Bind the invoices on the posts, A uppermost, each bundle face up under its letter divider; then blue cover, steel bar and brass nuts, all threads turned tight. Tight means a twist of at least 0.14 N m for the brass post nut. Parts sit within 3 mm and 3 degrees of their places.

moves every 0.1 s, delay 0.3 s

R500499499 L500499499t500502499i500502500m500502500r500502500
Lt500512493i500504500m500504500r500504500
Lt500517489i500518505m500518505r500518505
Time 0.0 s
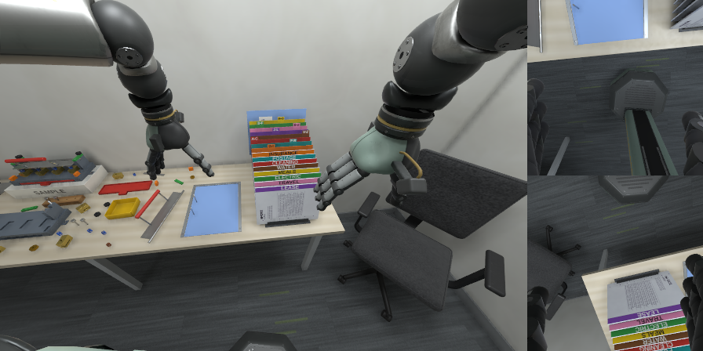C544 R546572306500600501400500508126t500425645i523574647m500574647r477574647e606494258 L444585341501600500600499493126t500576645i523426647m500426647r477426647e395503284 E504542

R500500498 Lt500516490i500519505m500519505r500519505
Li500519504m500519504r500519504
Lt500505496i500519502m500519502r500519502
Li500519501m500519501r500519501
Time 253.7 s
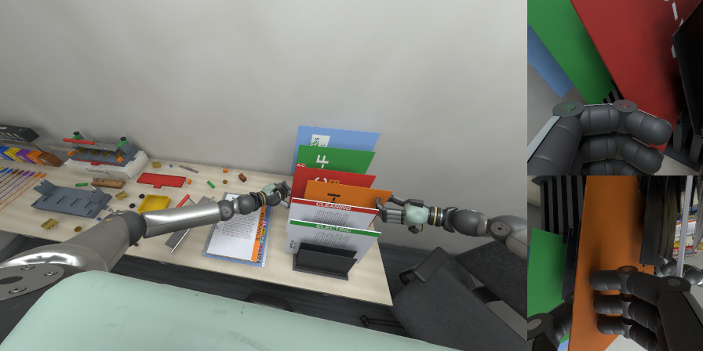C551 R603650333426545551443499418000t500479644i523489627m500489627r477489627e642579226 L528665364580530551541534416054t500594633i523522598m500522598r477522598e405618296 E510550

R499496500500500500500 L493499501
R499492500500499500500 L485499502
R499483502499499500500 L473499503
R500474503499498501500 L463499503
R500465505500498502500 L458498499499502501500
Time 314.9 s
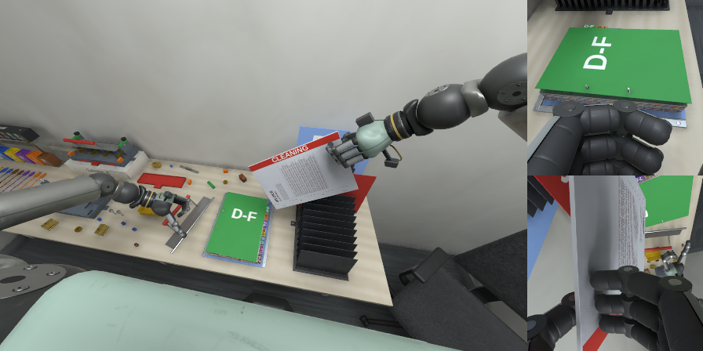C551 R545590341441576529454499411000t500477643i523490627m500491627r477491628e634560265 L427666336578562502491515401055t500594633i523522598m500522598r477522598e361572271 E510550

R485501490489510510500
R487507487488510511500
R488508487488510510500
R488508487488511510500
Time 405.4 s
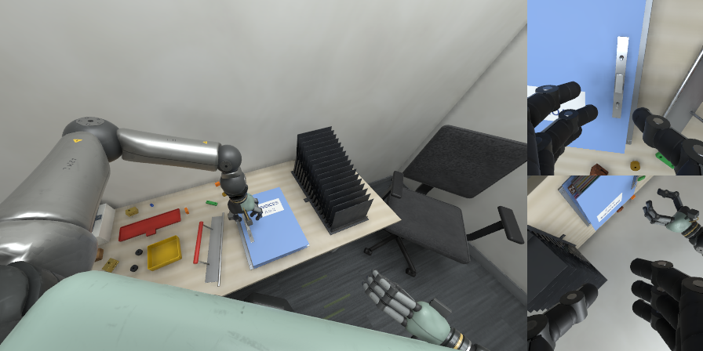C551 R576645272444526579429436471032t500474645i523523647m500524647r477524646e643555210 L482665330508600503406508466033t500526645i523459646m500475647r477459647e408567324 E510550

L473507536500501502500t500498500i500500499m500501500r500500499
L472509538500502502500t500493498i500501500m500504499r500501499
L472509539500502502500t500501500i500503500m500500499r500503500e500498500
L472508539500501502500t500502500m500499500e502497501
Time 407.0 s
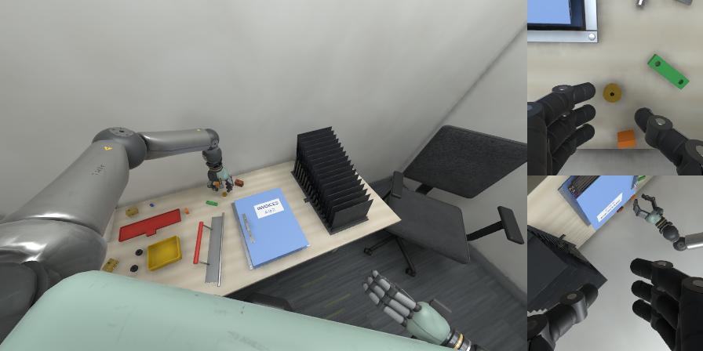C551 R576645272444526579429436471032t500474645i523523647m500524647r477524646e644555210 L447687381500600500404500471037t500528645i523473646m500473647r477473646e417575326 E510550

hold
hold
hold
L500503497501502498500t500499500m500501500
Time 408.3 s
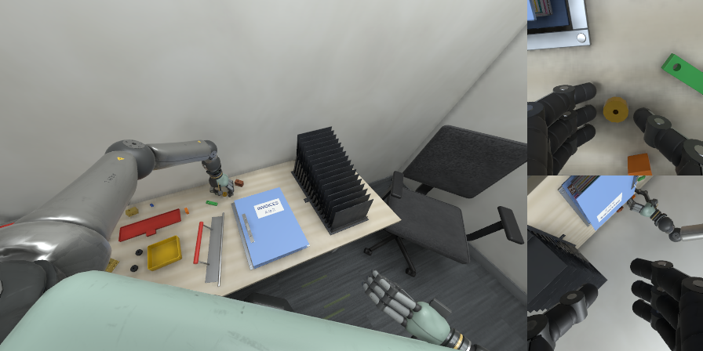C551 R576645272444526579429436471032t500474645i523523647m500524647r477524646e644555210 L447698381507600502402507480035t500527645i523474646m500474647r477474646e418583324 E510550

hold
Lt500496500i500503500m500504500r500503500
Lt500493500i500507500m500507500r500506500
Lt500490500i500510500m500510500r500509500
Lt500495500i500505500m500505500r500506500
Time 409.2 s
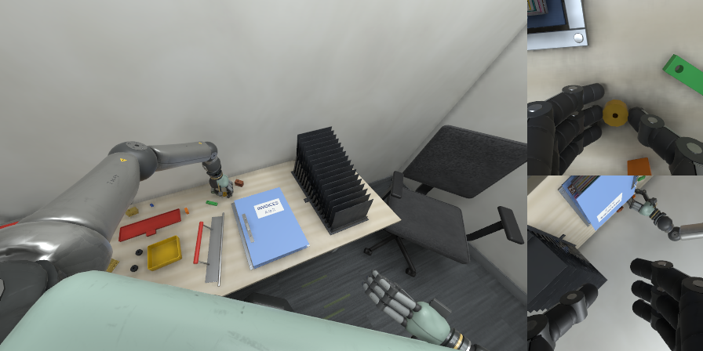C551 R576645272444526579429436471032t500474645i523523647m500524647r477524646e644555210 L447700381507600502402507480022t500521645i523482646m500481647r477481646e419583324 E510550

Lt500489496i500505498m500508498r500505499
Lm500508497
Li500503499m500510497r500503499
Lm500512496
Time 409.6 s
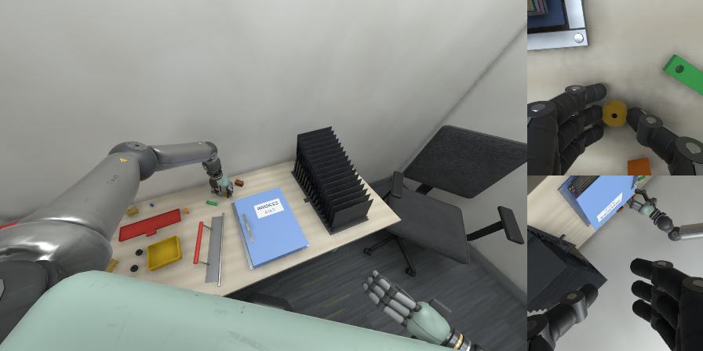C551 R576645272444526579429436471032t500474645i523523647m500524647r477524646e644555210 L447700381507600502402507480020t500519645i523483647m500481647r477483646e419583324 E510550

hold
hold
L500498499
L500494499
L500485498500498499500
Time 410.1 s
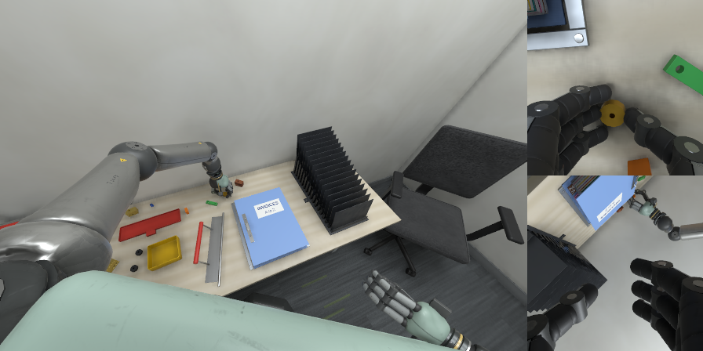C551 R576645272444526579429436471032t500474645i523523647m500524647r477524646e644555210 L447700381507600502402507480019t500517644i523488645m500480647r477487645e419583324 E510550

L501477495500496499500e487483501
L503468490500493500500
L505460486500489500500
L509459481500484499500
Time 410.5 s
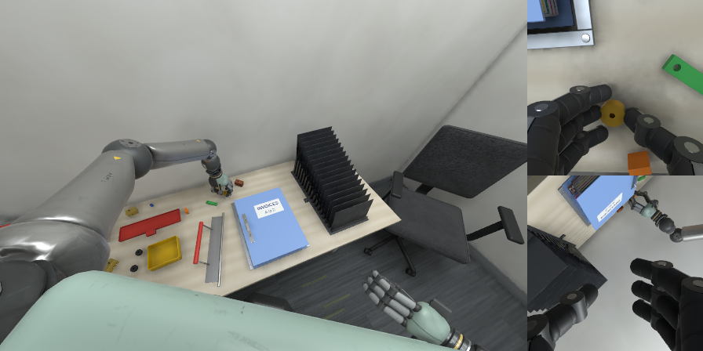C551 R576645272444526579429436471032t500474645i523523647m500524647r477524646e643555209 L448695381508600502403508478019t500517644i523488645m500480647r477487645e417582324 E510550

L512464475500479499500
L515476469500473499500
L518486465501467499500e486499493
L519494462501462499500
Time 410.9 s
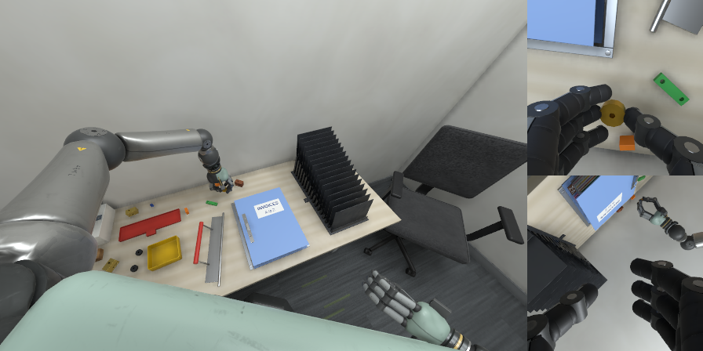C551 R576645272444526579429436471032t500474645i523523647m500524647r477524646e644555210 L451679374508600504409509459019t500517644i523488645m500480647r477487645e406572322 E510550

L521498460501459499500
L520503460501462499500
L519506463501467499500
L516509468501475499500e510511503
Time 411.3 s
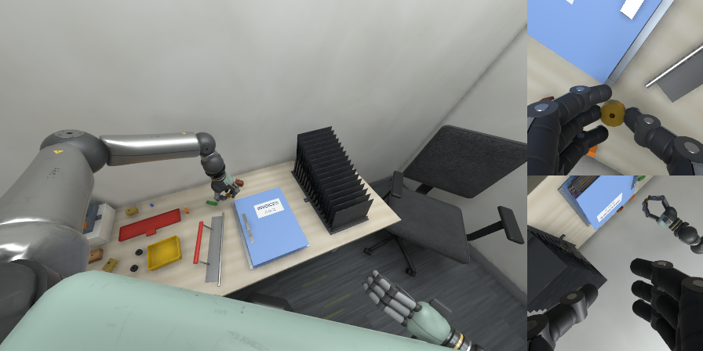C551 R576645272444526579429436471032t500474645i523523647m500524647r477524646e644555210 L459673359506599509442510419019t500517644i523488645m500480647r477487645e398571318 E510550

L513512473500483499500
L509511480500490500500
L506507487500495500500t500493498m500513496
L502503494
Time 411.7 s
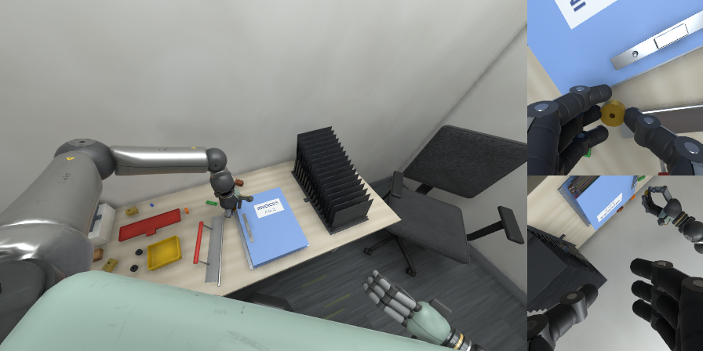C551 R576645272444526579429436471032t500474645i523523647m500524647r477524646e643555210 L467677344502599512482512402019t500517644i523488645m500480647r477487645e400577318 E510550

hold
hold
hold
hold
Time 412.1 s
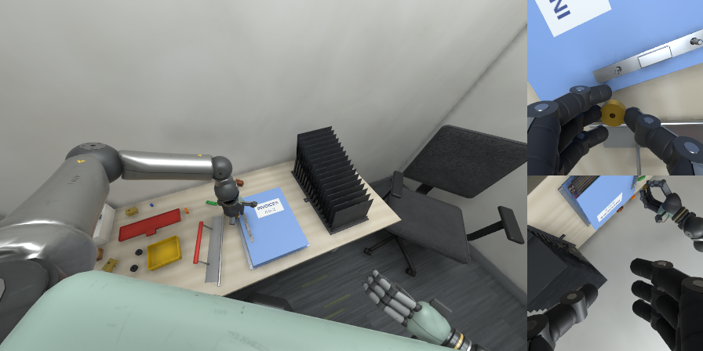C551 R576645272444526579429436471032t500474645i523523647m500524647r477524646e643555210 L469679340501599512489512401019t500517644i523488645m500480647r477487645e402580319 E510550

L504500499500499500500
L509501498
L515502498
L517502498
L515503498
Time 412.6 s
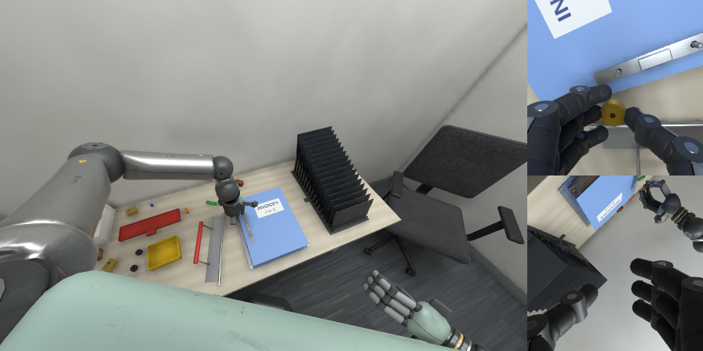C551 R576645272444526579429436471032t500474645i523523647m500524647r477524646e644555210 L471680340501599512490512401019t500517644i523488645m500480647r477487645e403580319 E510550

L510504498
L505504499
L501503500
L498503499
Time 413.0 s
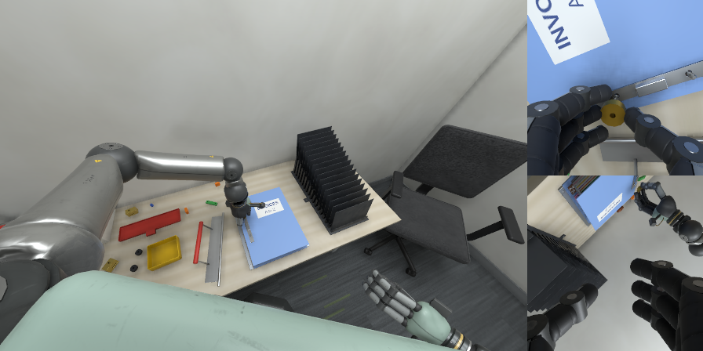C551 R576645272444526579429436471032t500474645i523523647m500524647r477524646e643555210 L477681339501599512490512401019t500517645i523488645m500480647r477487645e409582321 E510550

L498503499
hold
hold
hold
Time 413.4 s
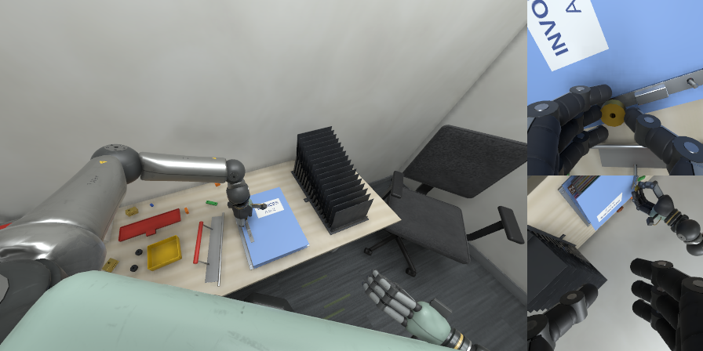C551 R576645272444526579429436471032t500474645i523523647m500524647r477524646e643555210 L478683339501599512490512401019t500517645i523488645m500480647r477487645e411583322 E510550

L499500499
L499502499i500501500m500514495r500501500
L499503499
L499502499500504500500
L498501499500522500500e496494500
L497500499500541500500
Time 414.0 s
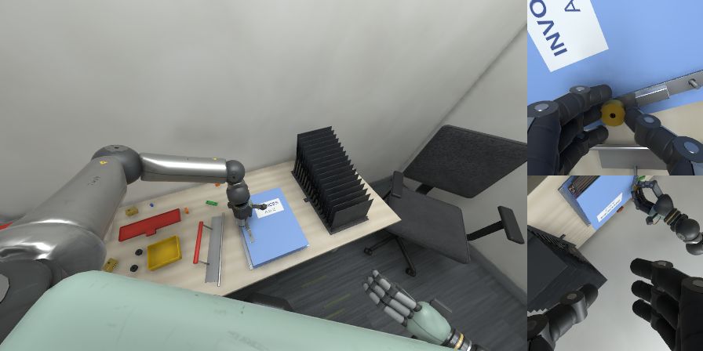C551 R576645272444526579429436471032t500474645i523523647m500524647r477524646e643555210 L478684339501599512490512401019t500517645i523488645m500480647r477487645e411584322 E510550

L497499499499550500500
L497499499499551500500e494488501
L497499500500551500500
L498499500500551500500
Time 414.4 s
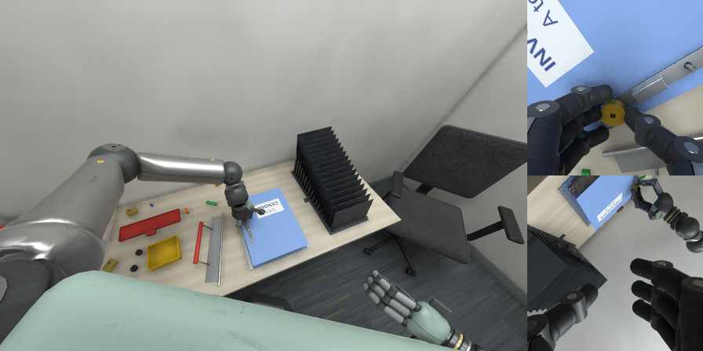C551 R576645272444526579429436471032t500474645i523523647m500524647r477524646e643555210 L478685339504599511459512410019t500517645i523489645m500480647r477488645e409582321 E510550

L498499500499551500500e504487505
L498499500499551500500
L498499500499552500500
L498499500499552500500e514487508
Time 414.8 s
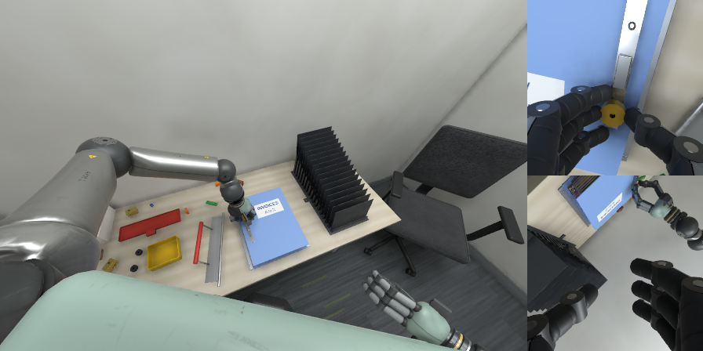C551 R576645272444526579429436471032t500474645i523523647m500524647r477524646e643555210 L478685339510599505407512464019t500517645i523489645m500480647r477488645e407578322 E510550

L498499500500551500500
L498499500500551500500
L498499500500551500500e522487509
L498499500500551501500
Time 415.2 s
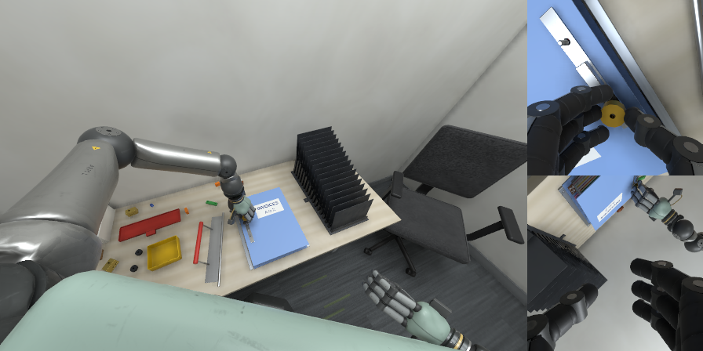C551 R576645272444526579429436471032t500474645i523523647m500524647r477524646e643555210 L478685340511599495409512540019t500517645i523489645m500480647r477488645e411572325 E510550

L499499500500551501500
L499499500499551501500e522496505
L498499500499551501500
L498499500500551500500e516499503
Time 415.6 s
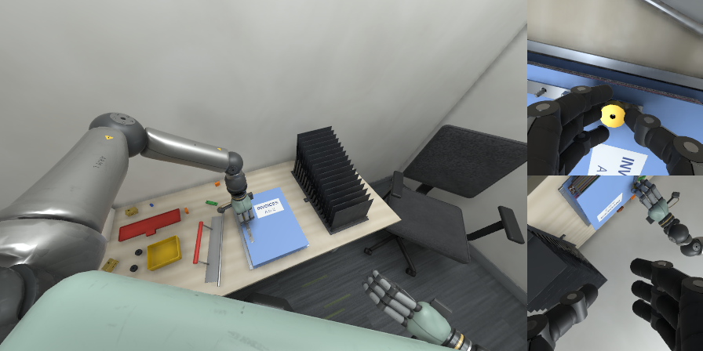C551 R576645272444526579429436471032t500474645i523523647m500524647r477524646e643555210 L478684340505599490463512592019t500517645i523489645m500480647r477488645e420566328 E510550

L499499500500551500500
L499499499500551500500e513501502
L499499499500551501500e506508500
L498499499500552501500e501510499
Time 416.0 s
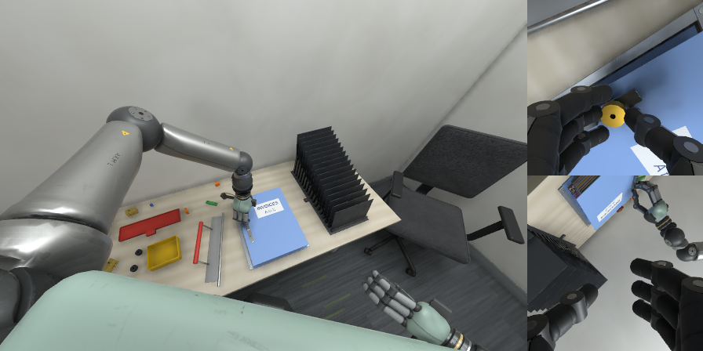C551 R576645272444526579429436471032t500474645i523523647m500524647r477524646e643555210 L478685340496599489538512592019t500517645i523489645m500480647r477488645e428564330 E510550

L498499499500552500500e499507499
L498499498500551500500e501502500
L498499498500551500500e500500500
L498499499500548500500e498499500
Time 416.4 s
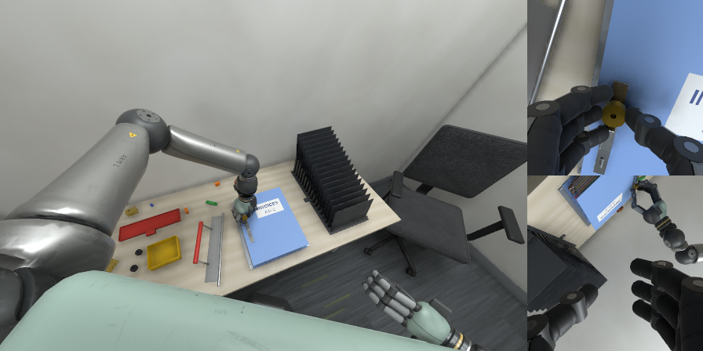C551 R576645272444526579429436471032t500474645i523523647m500524647r477524646e643555210 L479685340489599495591512539019t500518645i523489645m500481647r477488645e431566330 E510550

L498499499501530500500
hold
hold
L498499500500500501500
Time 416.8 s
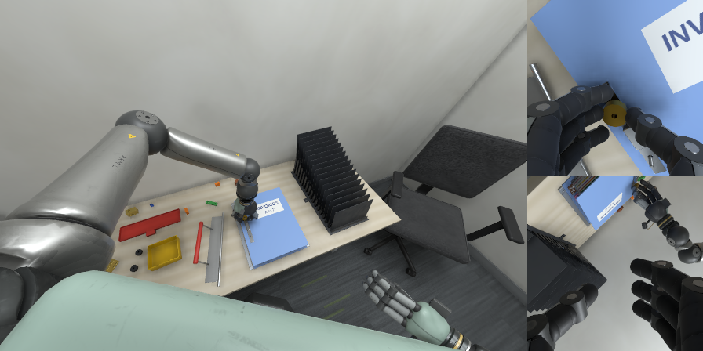C551 R576645272444526579429436471032t500474645i523523647m500524647r477524646e643555210 L479685339489599503593511465019t500519645i523489645m500482647r477488645e430566330 E510550

hold
hold
Lt500493498m500510497
Lt500498499m500503499
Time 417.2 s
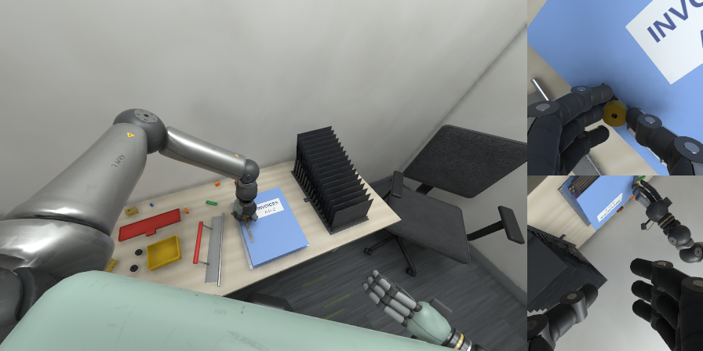C551 R576645272444526579429436471032t500474645i523523647m500524647r477524646e643555210 L479685339489599505589512456019t500519645i523489645m500482647r477488645e430566330 E510550

Lt500501500m500499500
Li500499500r500499500
Li500498500m500499500r500498500
Lt500501500m500499500
Lt500502500i500496500m500497500r500496500
Lt500506500i500491501m500494500r500492501
Lt500507499i500490501m500496499r500491501
Lt500504499r500493501
Lr500495501
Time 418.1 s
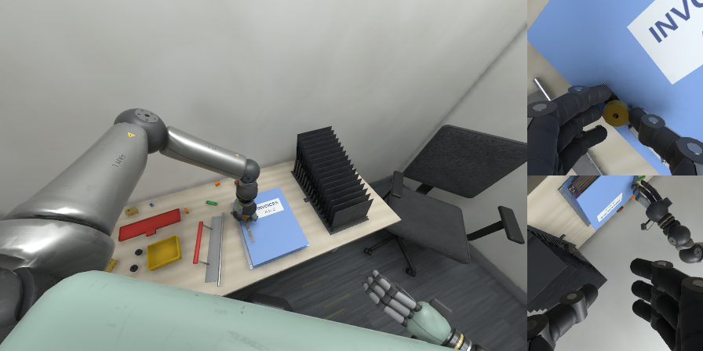C551 R576645272444526579429436471032t500474645i523523647m500524647r477524646e643555210 L479684339489599505589512457026t500522645i523485645m500479647r477485645e431566330 E510550

Li500498501
Lt500499500
L499497499
L499494499500496499500
L500494500500477499500
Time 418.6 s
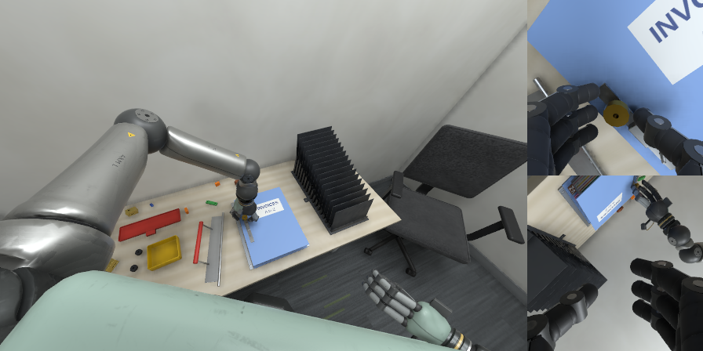C551 R576645272444526579429436471032t500474645i523523647m500524647r477524646e643555210 L479684339489599505589512457033t500527645i523476646m500476646r477476646e431566330 E510550

L500496501501457500500
L498498501501449500500
L498499501500447500500
L498500501500447500500
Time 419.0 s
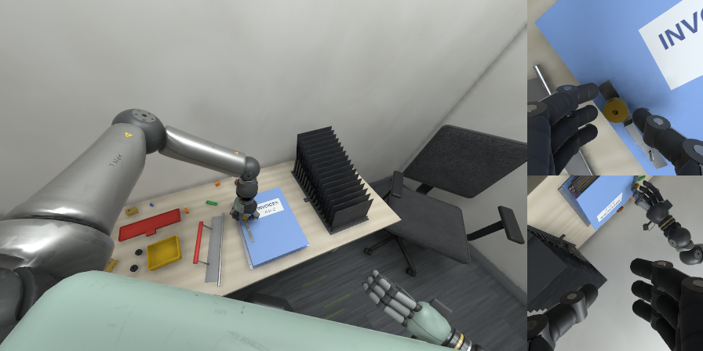C551 R576645272444526579429436471032t500474645i523523647m500524647r477524646e643555210 L479683340489599502597512479033t500526645i523476647m500476646r477476646e430566330 E510550

L498500500501447500500
L497500499501447500500
L497500499500447500500
L497500499500446500500
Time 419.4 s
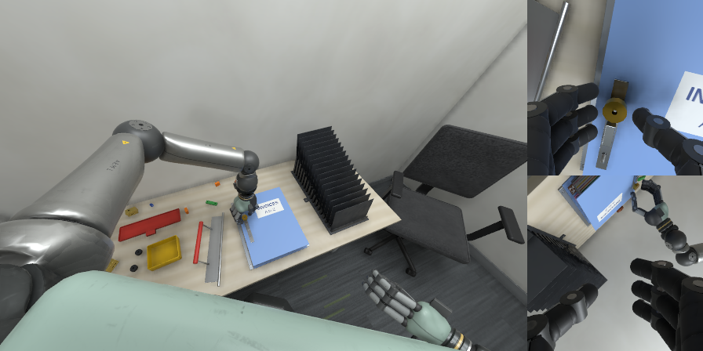C551 R576645272444526579429436471032t500474645i523523647m500524647r477524646e643555210 L479682340490599493582512556033t500526645i523476647m500476646r477476646e426572329 E510550

L497499499501447500500
L498499499501448500500e482508492
L498500498501447500500
L498500498501447500500
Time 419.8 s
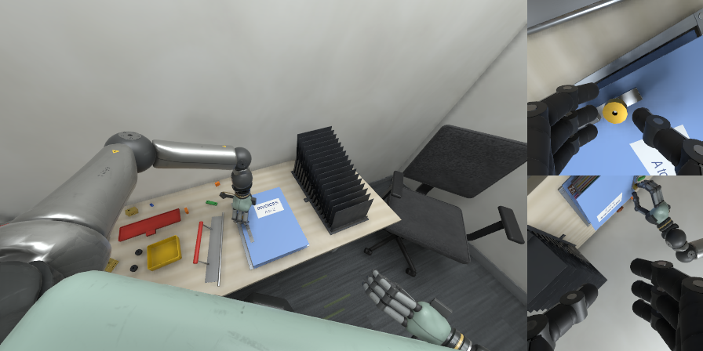C551 R576645272444526579429436471032t500474645i523523647m500524647r477524646e643555210 L478683340498599488516512598033t500526645i523476647m500476646r477476646e420578326 E510550

L498500497500446500500
L499499497500447499500
L499500497501447499500e485508490
L499500498501447500500
